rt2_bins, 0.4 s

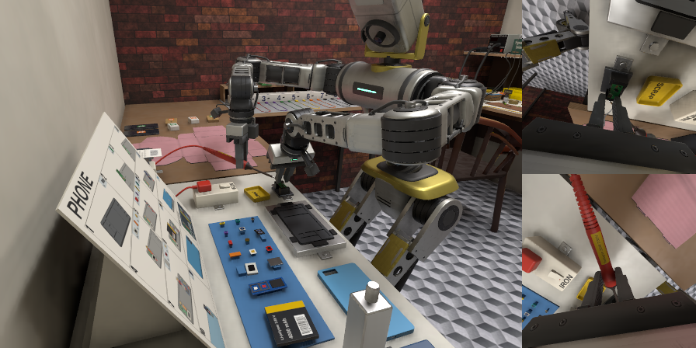R 426 -125 69, 1 -1 -100, -65 -76 0, 22. L 338 -40 39, -5 -50 -87, 99 -10 0, 14. Base. Camera 743 719 409, -38 -84 -39, -91 41 0

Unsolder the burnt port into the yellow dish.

0 128 128 128 128 128 128 255 128 128 128 128 128 128 238 128 128 128
